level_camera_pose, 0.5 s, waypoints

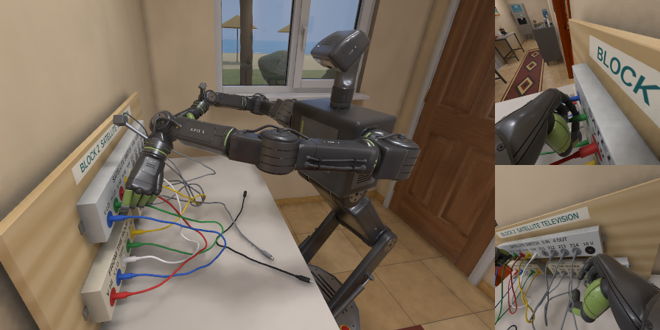R -241 340 918, 14 59 -80, -99 1 -16, 10, tips 17 29 106, 18 65 108, 6 44 74, -10 40 66, -21 39 59. L -285 369 489, -49 87 -11, -23 0 97, 0, tips 13 -39 105, 18 -60 109, 6 -45 62, -10 -43 56, -22 -42 51. Base. Camera 574, 1 45 89, 100 -3 0
R440585479514559420401501484010t500500500i500500500m500500500r500500500l500500500 L429592372451587489477500597000t500500500i500500500m500500500r500500500l500500500 B500500500

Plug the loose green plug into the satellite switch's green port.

R456593456525567430405501468010 L434586373452587489476500597012t504510501i499493499m500501506r500502505l500502505
